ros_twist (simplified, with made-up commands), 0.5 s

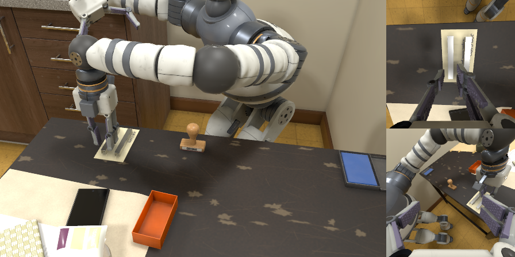R 365 -55 214, -20 82 -54, 95 2 -32, 120. L 486 71 37, 0 0 -100, -69 72 0, 27. Camera 670 713 576, -45 -64 -63, -82 57 0

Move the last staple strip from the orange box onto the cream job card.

right_twist: {linear: {x: 0.000, y: 0.000, z: 0.000}, angular: {x: 0.00, y: 0.00, z: 0.00}}
right_gripper: {position: 0.120}
left_twist: {linear: {x: -0.045, y: 0.017, z: 0.136}, angular: {x: -0.19, y: -0.56, z: 0.00}}
left_gripper: {position: 0.027}
